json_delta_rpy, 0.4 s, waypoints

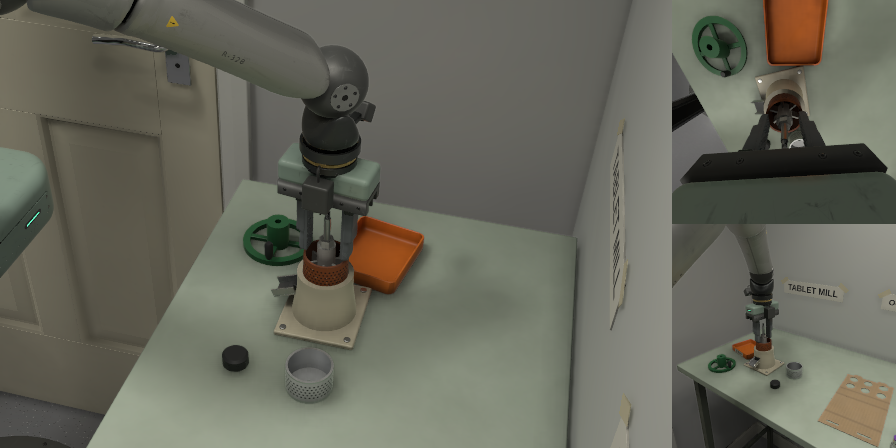R 574 81 118, 0 0 -100, 99 -12 0, 42. Camera 770 -739 806, -17 77 -62, 97 25 4

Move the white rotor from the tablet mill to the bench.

{"arm": {"position": {"x": 0.0, "y": 0.1, "z": -1.6}, "rotation": {"roll": 0.0, "pitch": -0.2, "yaw": 0.0}}}
